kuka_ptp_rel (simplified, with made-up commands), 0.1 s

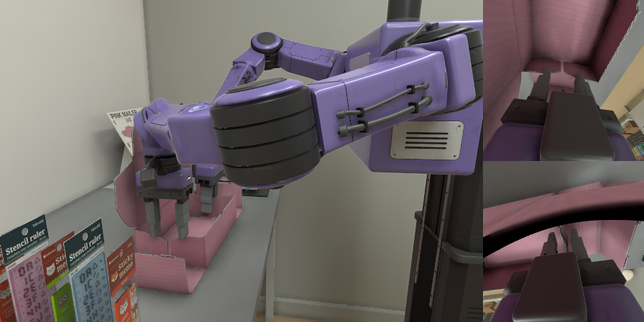R joints 111 17 45 101 -63 -58 93, 474 -79 37, 7 -1 -100, -10 -100 0, 30. L joints 74 44 96 100 -68 -106 -5, 493 166 78, -2 0 -100, -100 9 2, 48. Torso joints 756. Base. Camera 267 735 358, 14 -96 -23, -99 -14 -1

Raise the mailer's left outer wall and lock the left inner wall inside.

R: PTP_REL {A1 -0.04, A2 -0.15, A3 0.01, A4 -0.25, A5 0.51, A6 -0.25, A7 -0.20}
L: GRIP(49.7)
